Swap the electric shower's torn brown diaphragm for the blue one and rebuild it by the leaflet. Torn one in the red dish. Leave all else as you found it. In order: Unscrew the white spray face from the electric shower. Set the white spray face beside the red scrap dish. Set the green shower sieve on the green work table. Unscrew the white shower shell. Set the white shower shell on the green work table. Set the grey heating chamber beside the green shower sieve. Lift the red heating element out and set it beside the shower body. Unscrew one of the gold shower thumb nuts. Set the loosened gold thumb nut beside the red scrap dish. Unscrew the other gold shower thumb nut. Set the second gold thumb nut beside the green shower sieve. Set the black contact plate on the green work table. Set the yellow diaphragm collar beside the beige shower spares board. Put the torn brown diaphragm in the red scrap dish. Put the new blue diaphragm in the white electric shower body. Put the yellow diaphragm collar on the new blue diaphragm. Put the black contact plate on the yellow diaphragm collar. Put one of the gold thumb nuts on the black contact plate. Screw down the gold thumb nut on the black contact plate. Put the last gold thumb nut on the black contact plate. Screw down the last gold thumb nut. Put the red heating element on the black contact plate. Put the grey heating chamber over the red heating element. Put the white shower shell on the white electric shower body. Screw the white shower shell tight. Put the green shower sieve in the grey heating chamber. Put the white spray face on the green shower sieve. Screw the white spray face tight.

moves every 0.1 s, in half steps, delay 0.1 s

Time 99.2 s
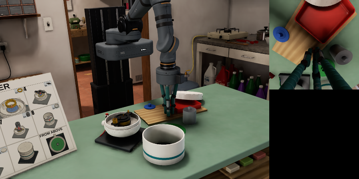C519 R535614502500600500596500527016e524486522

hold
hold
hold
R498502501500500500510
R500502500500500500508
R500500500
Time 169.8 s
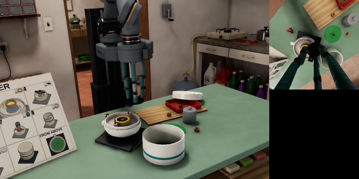C519 R497581468501600500586499550045e483481518

R463538490
R488528495
R497518499
hold
hold
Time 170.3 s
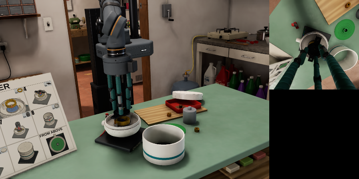C519 R486590465500600500586500550045e478485514

hold
hold
R502502499
R502504499500498500500
R500508500
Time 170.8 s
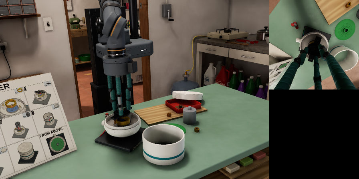C519 R486590465500600500586500550045e478485514

R500510500
R500508500
R500508500
R500510500e495508498
R500510500e495508498
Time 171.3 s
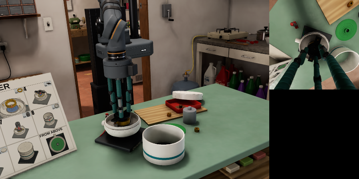C519 R486593465500600500586500551045e478487513

R500508500e496508497
R500508500e498506496
R500508500
R501510502
R500508500
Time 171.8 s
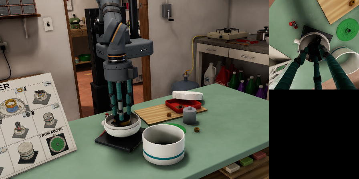C519 R486596465500600500586500551045e477489512

R500504500
hold
hold
R500500500
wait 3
R500500500500500500510
R500500500500500500509
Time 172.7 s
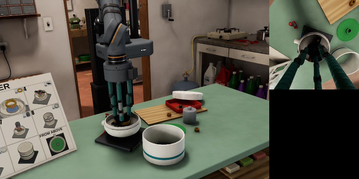C519 R486596465500600500586500551045e477489512

hold
hold
hold
hold
hold
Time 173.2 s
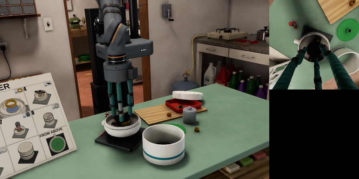C519 R486596465500600500586500551055e477489512

hold
hold
R500478500
R503454501500498500474
R517452511500486500500
R534464527500470500500
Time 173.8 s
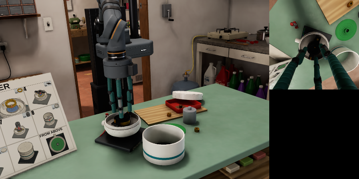C519 R486591465500600500586500551050e477486514

R566482549501444502500
R588498567501420502500
R602512576502410499500
R603522577502410499500
R601534578500410500500
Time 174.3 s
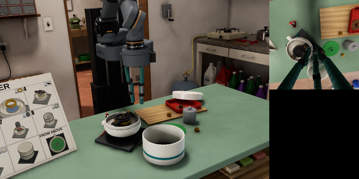C519 R505587479500600500543500590028e487478523

R598544576500414500500
R590556570502420499500
R579562561502430499500
R553560542502452499500
R530550523502474499500
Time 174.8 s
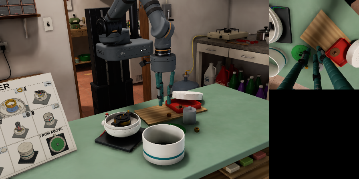C519 R531601499500600500466500594028e506482528

R511534508
R503518501499498498500
R499508498
hold
R500500500
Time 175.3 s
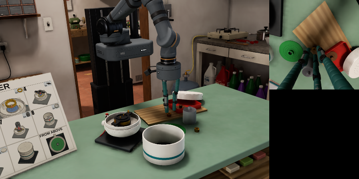C519 R535609502500600500455500589028e512488527

hold
R500502500
R500512500
R502522499
R502522499
R503518501500500500481
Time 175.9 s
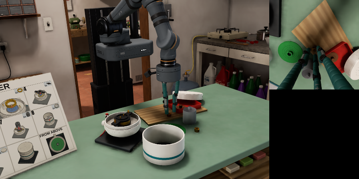C519 R535612502500600500455500589028e512489526

hold
R498502501500498500500
hold
hold
hold
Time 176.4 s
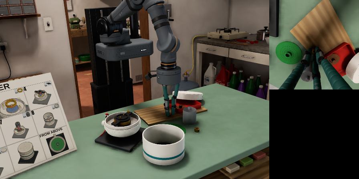C519 R535614502500600500454500589016e513491525

R496480497500498500500
R486456489500492500500
R459442474500476500500
R434438460500462500500
R416440446503454501500
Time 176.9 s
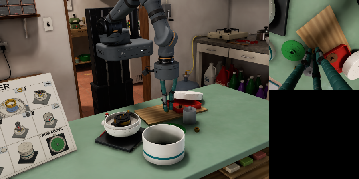C519 R531606499500600499446501584016e508485526

R410446443501448502500
R406452440500444500500
R406458440500444500500
R407466442501446502500
R416476446498450501500
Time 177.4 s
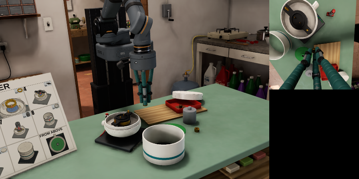C519 R507591484501600501413501549016e487479524

R439492460498464501500
R463506476498478501500
R483512489499488503500
R496512497
R502508499
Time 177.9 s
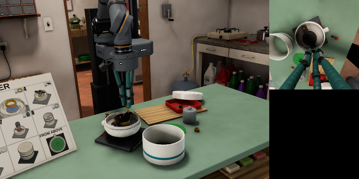C519 R492589475500600500402500521016e478481520

hold
R500500500
hold
hold
R500504500499500498500
R500508500
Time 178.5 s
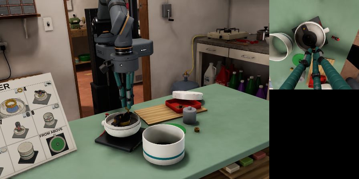C519 R492591475500600500402500521016e479482519

R499508503
R501508502
R500510500
R500510500
R500508500
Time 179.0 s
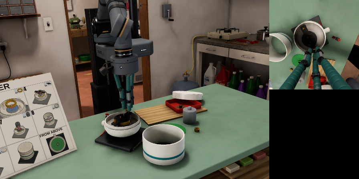C519 R492593475501600500402501521016e479483519

R500508500
R500500500
hold
hold
hold
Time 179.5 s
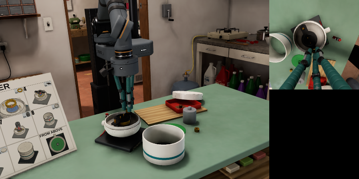C519 R492594475501600500402501521016e479483519

hold
hold
R500500500500546500500
R500500500500592500500
R500500500501608502500
R500500500503608501500
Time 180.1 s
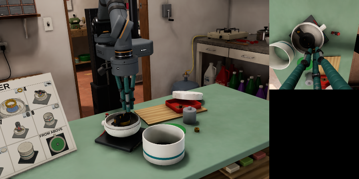C519 R492594475501600500410501544016e479483518

R500500500502610499500
R500500500500610500500
R501500502500608500500
R501500502502608499500
R501500502502608499500
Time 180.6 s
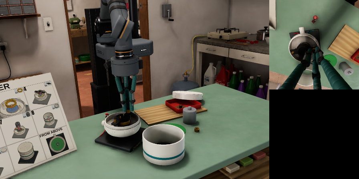C519 R492594475500600500502500600016e481482518

R501500502500610500500
R501500502500610500500
R501500502502608499500
R501500502502608499500
R501500502500610500500
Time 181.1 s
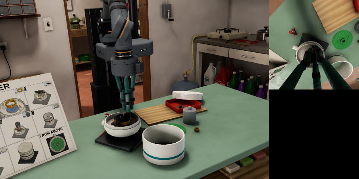C519 R492594474500600500587500549016e482481517

R501500502500610500500
R501500502502608499500
R501500502502608499500
R501500502500608500500e501498502
R501500502500610500500
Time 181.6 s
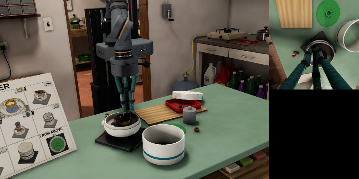C519 R492594474501600500586499449016e484480517

R501500502502604499500
R501500502502578499500
R501500502500552500500
R501500502500538500500
R501500502502536499500
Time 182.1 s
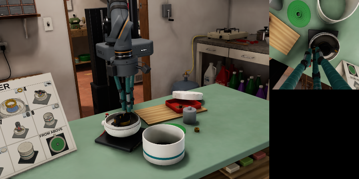C519 R492594475501600500526500403016e485480517

R501500502500536500500
R501500502501540502500
R501500502503566501500
R501500502502594499500
R501500502500606500500
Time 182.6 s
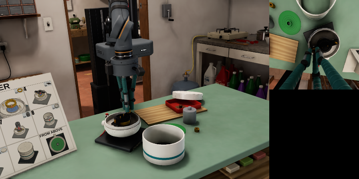C519 R492594475500600500478500403016e486480517

R501500502500610500500
R501500502502610499500
R501500502503600501500
R501500502501562502500
R501500502500522500500
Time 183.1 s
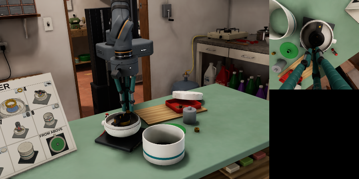C519 R492594475501600500406501467016e489480517

hold
hold
R501500502500454500510
R500500500500410500508
R499500498500394500500
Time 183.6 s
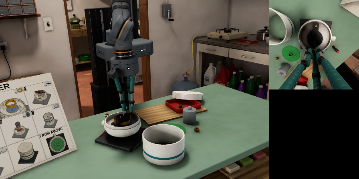C519 R492594475500600500407500464018e489480517

R499500498500392500500
R500500500500392500500
R500500500499392498500
R499500498499392498500e481502498
R499500498500394500500
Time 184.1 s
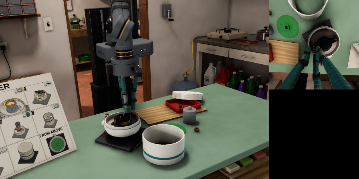C519 R492594475500600500482500402024e487480517

R498500501500394500500
R500500500500394500500
R502500499500394500500
R500502500502392499500
R498502501501392497500
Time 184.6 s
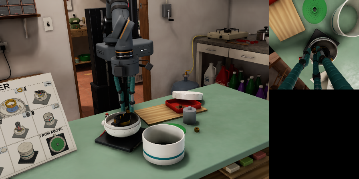C519 R492594475500600500574500433024e485480517

R500500500499394498500
R500498500500394500500
R500500500500394500500
R500502500500394500500
R499500498500394500500
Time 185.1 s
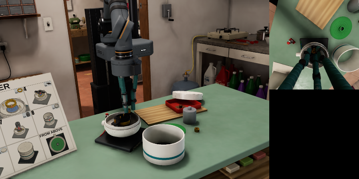C519 R492594475500600500596500529024e483481517

R500500500500392500500
R500500500500392500500
R500500500500394500500
R500500500500394500500
R500502500500394500500
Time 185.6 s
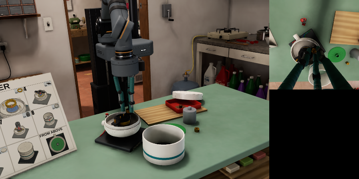C519 R492594475500600500525500597024e481482517

R500502500500392500500
R500500500500392500500
R500498500500394500500
R500500500500394500500
R500500500500400500485
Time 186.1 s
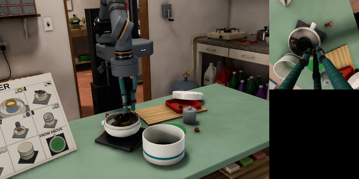C519 R492594475500600500431500572024e480483518

R499500498500438500500
R500500500500484500500
R500502500500542500500
R500500500500588500500
R502500499500608500500e498502501
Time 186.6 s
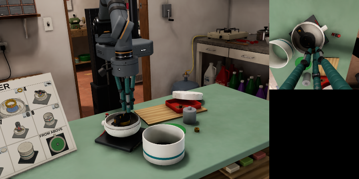C519 R492594475500600500410500545016e480483518

R500500500500610500500
R499500498499610498500
R499500498499610498500
R500500500500610500500
R500500500502610499500
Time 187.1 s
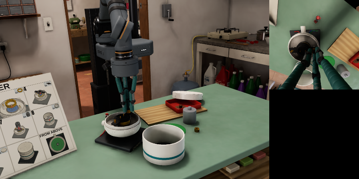C519 R492595475500600500493500600016e480483518

R500500500502610499500
R500500500500610500500
R500500500500608500500
R500500500500608500500
R500500500500610500500
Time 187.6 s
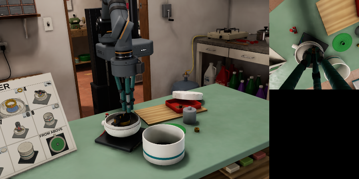C519 R492595475501600500583500556016e482482517

R500500500502610499500
R500500500502610499500
R500500500500610500500
R500500500500610500500
R500500500500610500500
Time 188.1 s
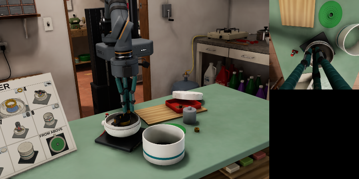C519 R492595474501600500590499456016e484481516

R500502500500610500500
R501502502500610500500
R501502502500608500500
R501502502502610499500
R501502502502610499500
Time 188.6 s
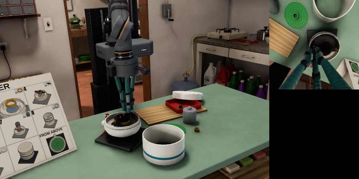C519 R492595474501600499507499400016e486480517

R501502502502610499500
R501502502503608501500
R501502502503610501500e504502498
R501502502500610500500
R501502502500602500500
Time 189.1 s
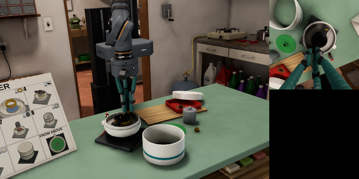C519 R492595474500600500417500444016e488480516

R501502502502562499500
R500502500502522499500
hold
hold
R503502501500452500510
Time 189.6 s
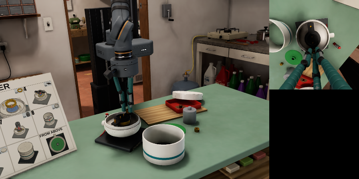C519 R492595474501600500400501491016e489480517

R502502499500404500508
R500502500500388500500
R499498498500388500500
R500498500500390500500
R500500500499392498500
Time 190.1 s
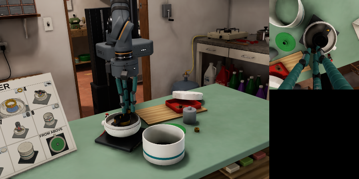C519 R492595475500600500428500431024e487480516

R500500500499392498500
R499500498499390498500
R500500500500390500500
R500500500500390500500
R502500499499390498500
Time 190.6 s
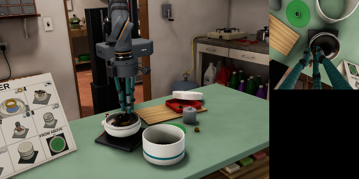C519 R492595475500600500534500406024e485480516

R500500500499390498500
R500500500500392500500
R500500500500392500500
R500500500500390500500
R499500498500390500500
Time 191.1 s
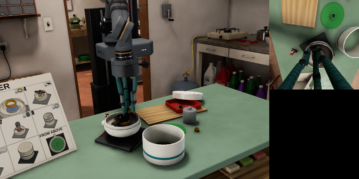C519 R492595475500600500598500482024e484481516

R500500500500390500500e486508503
R498500501500390500500
R498500501499392498500
R502500499499392498500
R502500499500390500500
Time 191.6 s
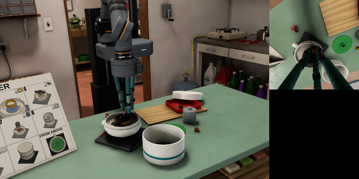C519 R492595475501600500565500576024e481482517

R500500500501390502500
R498500501500390500500
R500500500500390500500
R500500500500390500500
R500502500500392500500
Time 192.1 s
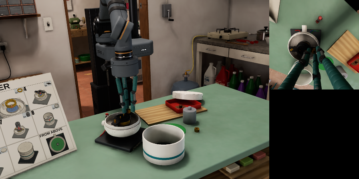C519 R492595475500600500466500594024e480483518

R500502500500392500500
R500500500500398500485
R500498500500434500500
R500500500500484500500
R500500500500542500500
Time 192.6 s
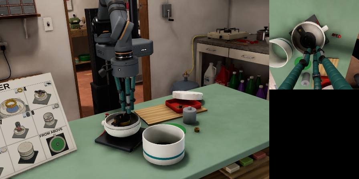C519 R492595475500600500406500535022e479484518

R500500500500588500500
R500500500500608500500
R500500500500610500500
R500500500500610500500
R500500500502610499500
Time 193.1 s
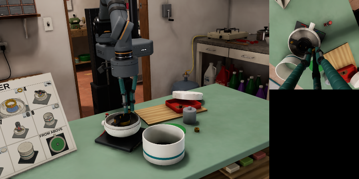C519 R492595475500600500452500588016e480483517

R502500499502610499500
R502500499500610500500
R502500499500610500500
R502500499500608500500e500502500
R502500499500608500500
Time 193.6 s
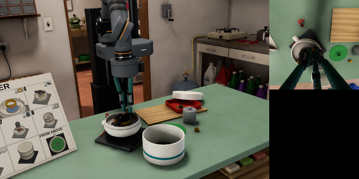C519 R492595475500600500543500590016e482482517

R502500499500610500500
R502500499500610500500
R502500499500610500500
R500500500500610500500
R500500500500608500500
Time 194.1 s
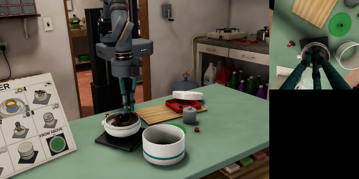C519 R492595475500600500600500497016e483482517

R500500500500610500500
R500500500500610500500
R500500500500610500500
R500500500500610500500
R500500500500608500500
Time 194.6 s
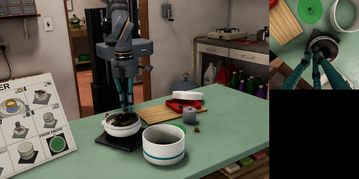C519 R492595475500600500548500412016e485481516

R500500500500608500500
R500500500500610500500
R500500500500610500500
R500500500500610500500
R500500500500610500500
